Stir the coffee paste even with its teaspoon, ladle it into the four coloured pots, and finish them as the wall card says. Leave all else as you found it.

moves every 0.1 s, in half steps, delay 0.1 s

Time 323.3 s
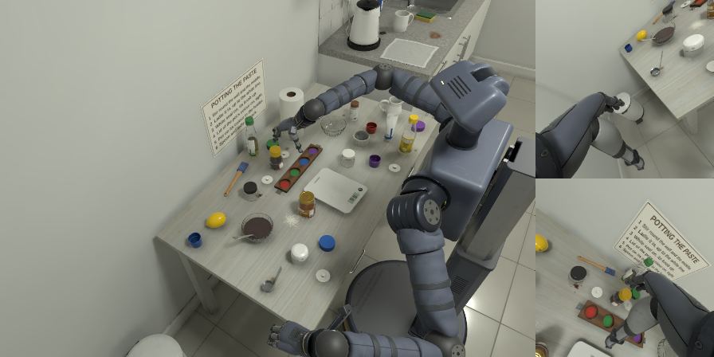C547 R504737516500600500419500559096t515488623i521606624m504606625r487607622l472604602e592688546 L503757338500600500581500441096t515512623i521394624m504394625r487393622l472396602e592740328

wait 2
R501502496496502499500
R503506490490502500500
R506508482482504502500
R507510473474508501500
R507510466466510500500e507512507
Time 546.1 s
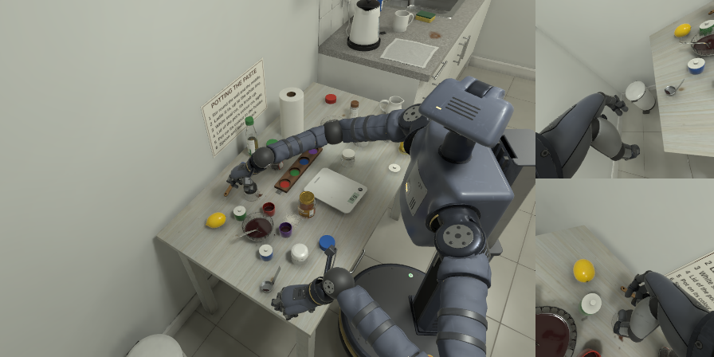C547 R458766490500600500409500540014t518526606i518567608m506543574r490540566l479539559e548730522 L504748360500600501599500486066t515494625i524412626m507413625r490460566l479460559e576700290

R549490590498494499500
R550496595498494499500
R553500597501494498500e571476573
R553500597501494498500
R553500597500494500500
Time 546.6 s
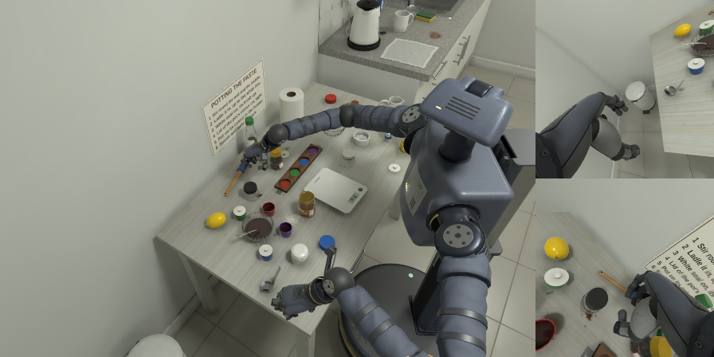C547 R472764515501600501407500536014t518526606i518567608m506543574r490540566l479539559e564726541 L504748360500600501599500486066t515494625i524412626m507413625r490460566l479460559e576700290

R551500596
R553500597500496500500
R553500595498494499500
R554500596498494499500
R551502596500494500500
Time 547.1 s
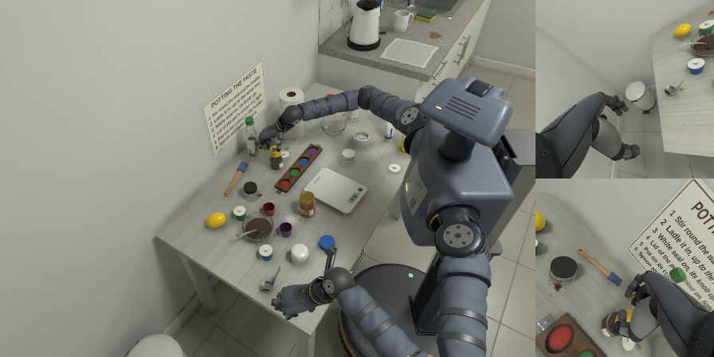C547 R486764540501600500405501531014t518526606i518567608m506543574r490540566l479539559e584717555 L504748360500600501599500486066t515494625i524412626m507413625r490460566l479460559e576700290

R548512591
R543528580500496500500
R536550566500496500500
R530568551500496500500
R520570534
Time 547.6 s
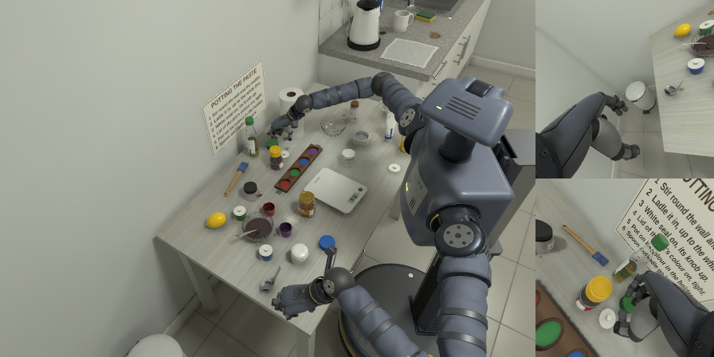C547 R497772561500600500404500527014t518526606i518567608m506543574r490540566l479539559e599707561 L504748360500600501599500486066t515494625i524412626m507413625r490460566l479460559e576700290

R512562521
R506544509
R502526504
R500510500
hold
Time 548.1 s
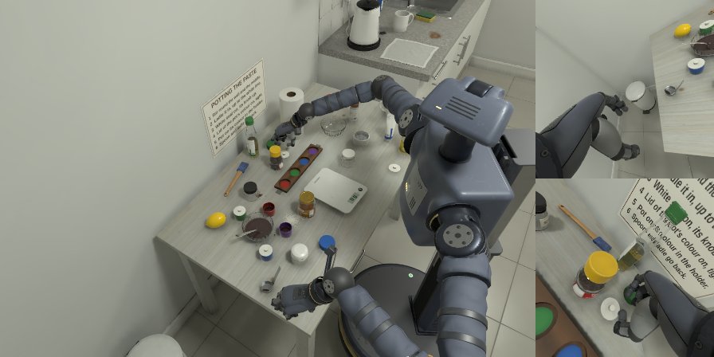C547 R500784566501600500404501526014t518526606i518567608m506543574r490540566l479539559e599710561 L504748360500600500599500486066t515494625i524412626m507413625r490460566l479460559e576700290

hold
R500504500
R497512500
R497524500
R497534500500498500500
